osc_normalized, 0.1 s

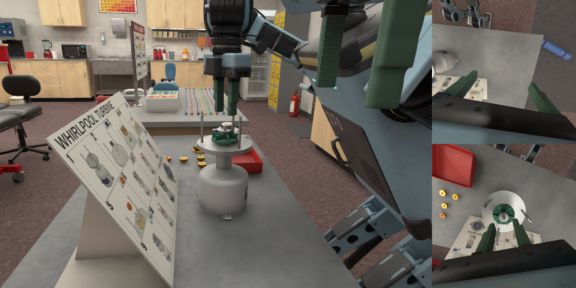R 408 53 247, -1 0 -100, -63 78 1, 37. L 295 417 348, 0 0 -100, 0 100 0, 110. Base. Camera 408 682 375, 3 -95 -32, -100 -4 1

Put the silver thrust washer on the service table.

[-0.001, 0.001, -0.007, 0.000, 0.000, 0.000, 0.33, 0.000, 0.000, 0.000, 0.000, 0.000, 0.000, -1.00, 0.000, 0.000, 0.000]
